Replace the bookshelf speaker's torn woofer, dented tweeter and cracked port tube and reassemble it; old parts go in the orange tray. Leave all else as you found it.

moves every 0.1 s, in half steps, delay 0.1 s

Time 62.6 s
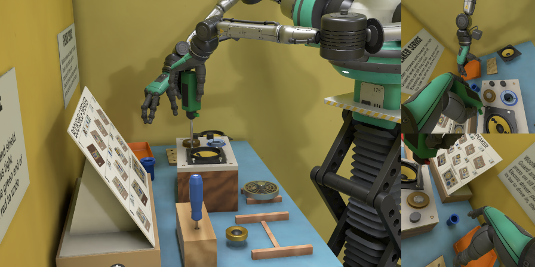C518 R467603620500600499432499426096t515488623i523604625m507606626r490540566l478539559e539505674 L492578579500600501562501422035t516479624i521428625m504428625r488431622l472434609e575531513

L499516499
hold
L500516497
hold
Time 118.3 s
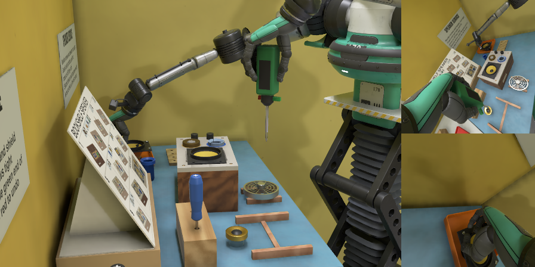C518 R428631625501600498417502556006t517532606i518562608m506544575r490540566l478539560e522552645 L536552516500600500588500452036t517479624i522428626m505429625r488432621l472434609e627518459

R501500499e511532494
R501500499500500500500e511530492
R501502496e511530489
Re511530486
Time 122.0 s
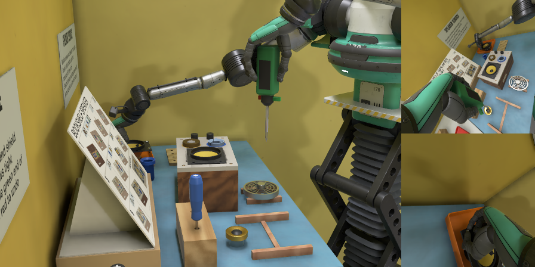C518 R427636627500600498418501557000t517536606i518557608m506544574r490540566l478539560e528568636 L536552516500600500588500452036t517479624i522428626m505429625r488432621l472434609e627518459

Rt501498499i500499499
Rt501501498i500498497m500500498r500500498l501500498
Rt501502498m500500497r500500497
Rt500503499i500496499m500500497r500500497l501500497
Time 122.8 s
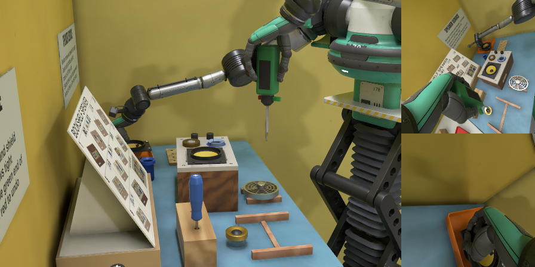C518 R427636627500600498418501557000t518535606i519554608m507544570r490540562l479539556e528568636 L536552516500600500588500452036t517479624i522428626m505429625r488432621l472434609e627518459

Rt500502499
hold
R500502500
hold
hold
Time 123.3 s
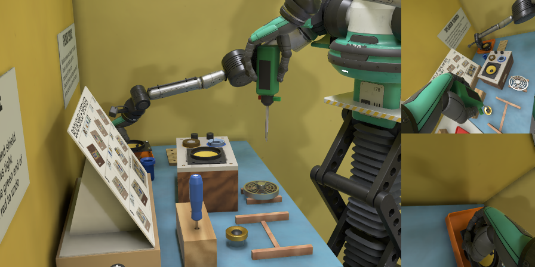C518 R427636627500600498418501557000t518535606i519554608m507544568r490541560l479540555e528568636 L536552516500600500588500452036t517479624i522428626m505429625r488432621l472434609e627518459

R501482501
R504464496
R519452479500496500500
R540454455500494500500
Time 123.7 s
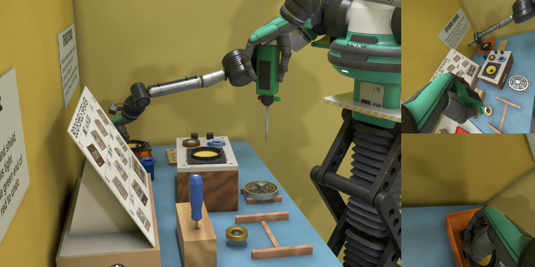C518 R427632627500600498418501557000t518535606i519554608m507544568r490541560l479540555e529568638 L536552516500600500588500452036t517479624i522428626m505429625r488432621l472434609e627518459

R557458435500492500500
R567464426500492500500i500497499
R573470420499490499500t500503499
R574474416499490499500i501497498m500500499
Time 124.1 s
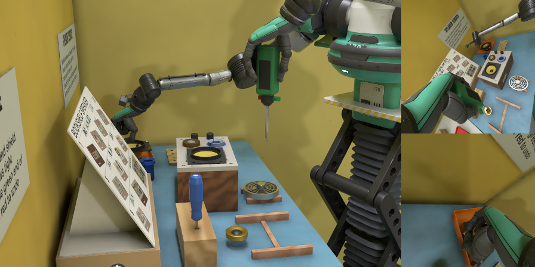C518 R437623616499600498415500553000t517535606i519554608m507544568r490541560l479540555e534572644 L536552516500600500588500452036t517479624i522428626m505429625r488432621l472434609e627518459

R574476416499488499500t501504499i501496498r500501499l500500499
R576478414500488497500t501505498m500501498r500501498
R577478416500490497500m500501498l500501498
R576478414499490499500r499501498e507514484
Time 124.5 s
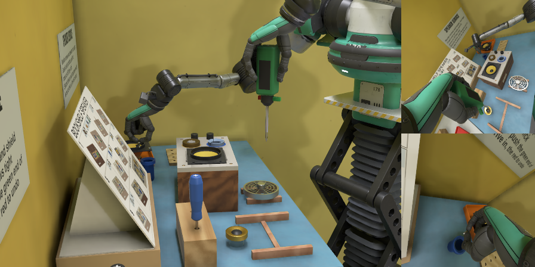C518 R454618597500600498411501545000t518535606i519554608m507544567r490542559l479540554e539577644 L536552516500600500588500452036t517479624i522428626m505429625r488432621l472434609e627518459

R576478414500490500500m500500498e503512480
R574476416500490500500
R574476416499490499500
R574476416499488499500
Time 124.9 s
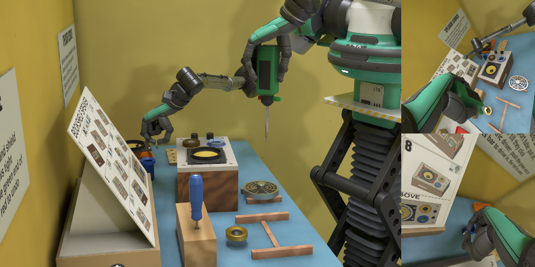C518 R467614582500600498408501540000t518535606i519554608m507545565r490542558l478541552e539579641 L536552516500600500588500452036t517479624i522428626m505429625r488432621l472434609e627518459

R574480416501488499500t500504498
R576484417501490499500t500503499i500497498m500500501r500500501l500499501
R573488420500490500500m500500502r500499502
R568496427499490499500m500499503l501499502e505508456
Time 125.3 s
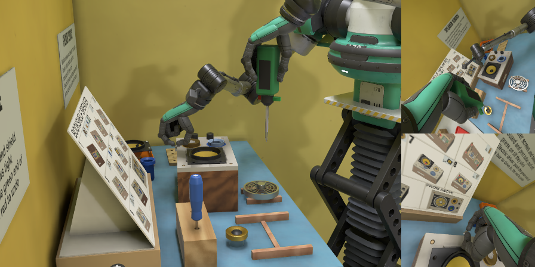C518 R482610564501600498406501533000t518535606i519554608m507545564r490542558l478541553e541582632 L536552516500600500588500452036t517479624i522428626m505429625r488432621l472434609e627518459

R547508448
R526516472500496500500
R510516490
R504508496
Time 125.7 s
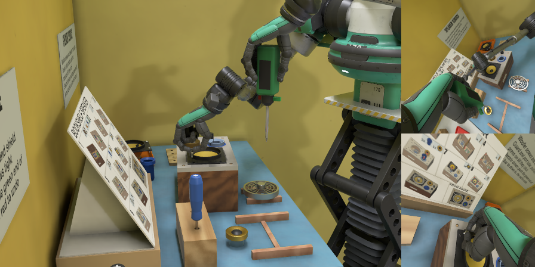C518 R492611553501600498404501529000t517535607i519554608m507543567r490541560l479540554e542584625 L536552516500600500588500452036t517479624i522428626m505429625r488432621l472434609e627518459

hold
hold
hold
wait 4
R503504500
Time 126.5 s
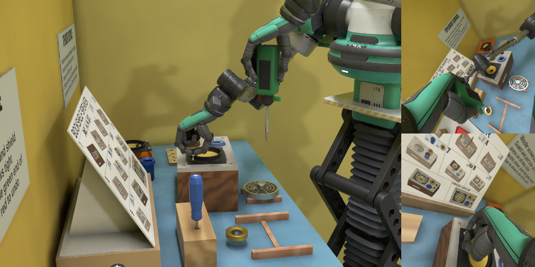C518 R493612552501600498404501528000t517535607i519554608m507543567r490541560l479540554e542584625 L536552516500600500588500452036t517479624i522428626m505429625r488432621l472434609e627518459

R503510500
R503512500
R501508501
R500504500
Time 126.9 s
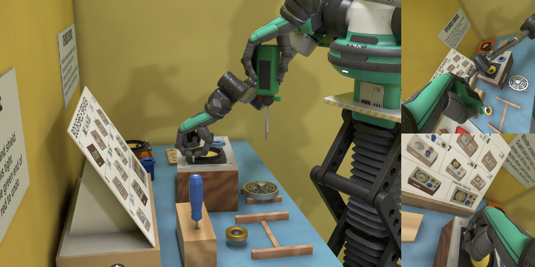C518 R493614552501600498404501528000t517535607i519554608m507543567r490541560l479540554e543585625 L536552516500600500588500452036t517479624i522428626m505429625r488432621l472434609e627518459

hold
Lt500462486i499521494m499513495r501506498
hold
hold
R501500501
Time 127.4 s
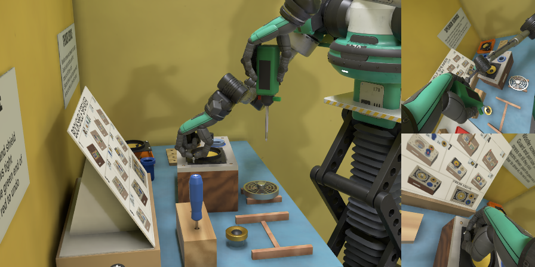C518 R493614552501600498404501528000t517535607i519554608m507543567r490541560l479540554e543585625 L536552516500600500588500452036t516479624i522428626m504429625r488432621l472434609e627518459

hold
R501504501
hold
R500504500
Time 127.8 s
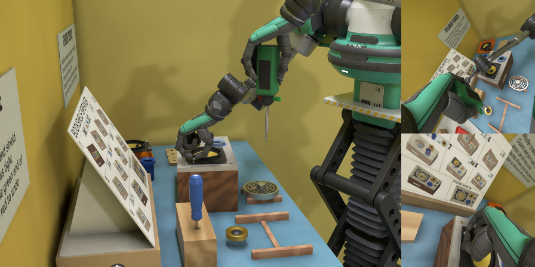C518 R493615553501600498404501528000t517535607i519554608m507543567r490541560l479540554e543585625 L536552516500600500588500452036t516479624i522428626m504429625r488432621l472434609e627518459

Rm500500501r500500501
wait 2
R503498500t500501499i500498499 L500498500
Rt501500500i500499500m500500499r500500499
R501496499t500499500i500501500
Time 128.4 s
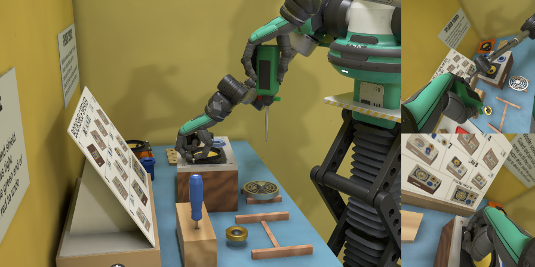C518 R493615553501600498404501528000t517536606i519554608m507543568r490541561l479540555e543585625 L536552516500600500588500452036t516479624i522428626m504429625r488432621l472434609e627518459

R500494500t500498500i500502499
R500482503t500497500i500503499
R496470510500498500500t500495501i499507500m500500502r500500501l500500501
R480460528500490500500t500496500m500500504r500500502l500499502
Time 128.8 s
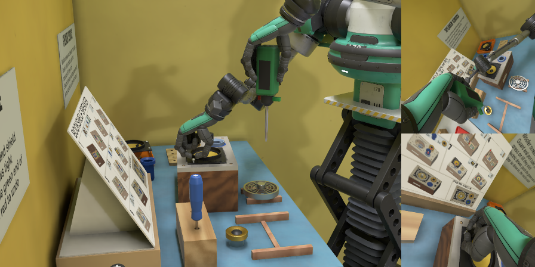C518 R493613553501600498404501528001t518534606i519556608m507543567r490541560l479540555e543585625 L536552516500600500588500452036t516479624i522428626m504429625r488432621l472434609e627518459

R463458551500482500500t500499500m500500505r500500503l500499504
R450460572501476499500m499500504r500500503l501499503
R446464582501472499500l500500502
R441468586500470500500m500500502r500500502l500500502
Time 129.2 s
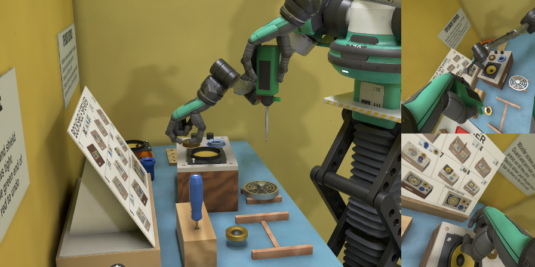C518 R487605561501600499402501517006t518531607i518562608m507543572r490541563l479539558e540582634 L536552516500600500588500452036t516479624i522428626m504429625r488432621l472434609e627518459

R439468589500470500500e494456593
R439470589500470500500e498450589
R439472589500472500500r500499501
R439474589499472499500
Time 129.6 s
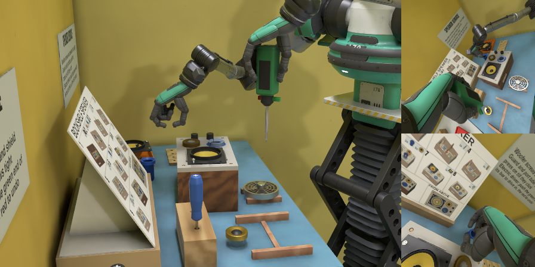C518 R475599579501600499400501495006t518531607i518563608m507543574r490541565l478539560e539573653 L536552516500600500588500452036t516479624i522428626m504429625r488432621l472434609e627518459

R439474589499470499500
R437472590499470501500
R439472589499470501500
R439472589499470501500
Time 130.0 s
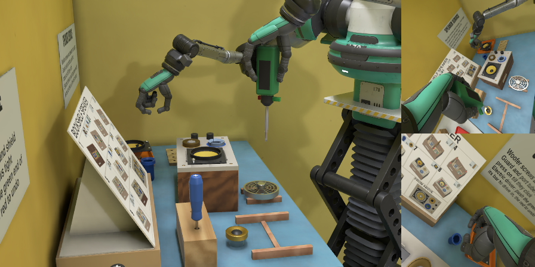C518 R460593600500600499404500472006t518531607i518563608m507543574r490540566l478539560e541560669 L536552516500600500588500452036t516479624i522428626m504429625r488432621l472434609e627518459

R440472590500470500500
R440474590501470501500
R440474587501470501500
R440474587500468500500
